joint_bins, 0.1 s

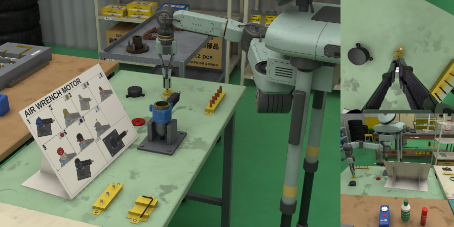R joints 64 103 -82 81 -78 100 78, 756 -222 99, 0 0 -100, -87 -50 0, 7. Torso joints 573. Base. Camera -219 1513 905, 43 -78 -45, -88 -48 -1

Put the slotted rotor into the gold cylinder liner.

129 133 134 137 135 131 138 0 128 128 128 128
